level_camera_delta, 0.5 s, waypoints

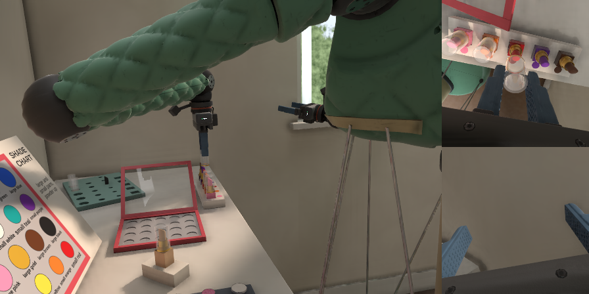R 262 152 1445, -79 -17 58, 59 -1 80, 110. L -64 235 1074, 0 100 -1, -18 1 98, 25. Base. Camera 1155, -1 20 98, 100 5 0

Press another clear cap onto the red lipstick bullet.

R500500500 L499510500500500500490 B500500500
